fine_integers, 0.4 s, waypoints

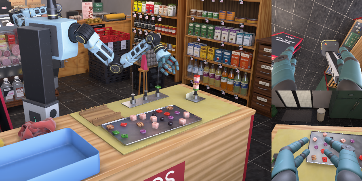R 200 -745 255, -22 -68 -70, -96 29 1, 40, tips 19 -28 131, 19 28 131, -19 27 131, -19 -28 131. L 419 341 303, 0 0 -100, 0 -100 0, 112, tips 19 66 131, 19 -66 131, -19 -66 131, -19 66 131. Base. Camera -1313 -1493 751, 79 51 -34, 55 -84 0
20031,-74513,25497,14464,-19475,6027,3989,1858,-2823,13072,1857,2786,13126,-1857,2743,13064,-1857,-2753,13088,41875,34100,30259,31395,2,-37,11170,1856,6610,13104,1857,-6609,13104,-1857,-6609,13104,-1857,6614,13101,0,0,0

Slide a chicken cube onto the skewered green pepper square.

10458,-86470,16757,16306,-18801,6502,3905,1857,-2827,13069,1857,2792,13120,-1857,2776,13070,-1857,-2786,13094,41881,34056,30285,31396,2,-26,11170,1856,6610,13104,1857,-6609,13104,-1857,-6609,13104,-1857,6614,13101,-4,0,-1
